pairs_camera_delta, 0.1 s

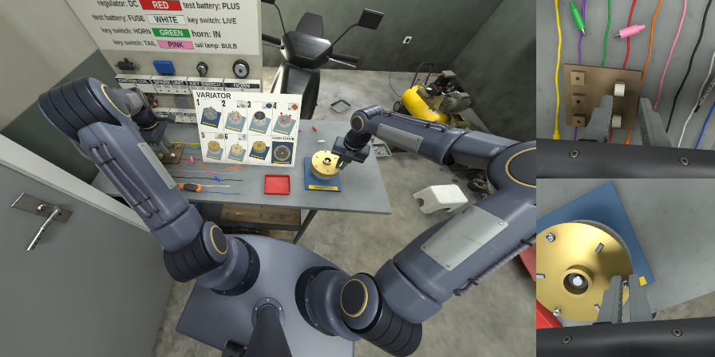R 280 -49 693, 0 52 86, 92 35 -21, 7. L -434 -134 763, 1 52 86, 2 86 -52, 28. Base. Head 17 59. Camera 675, 0 -52 -85

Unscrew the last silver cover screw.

R: position x=+0 y=+0 z=-1 rotation rx=+0.0 ry=-16.4 rz=-27.0 grip=-7 | L: position x=+0 y=+0 z=+0 | base forward=+0 left=+0 turn_left=+0.0
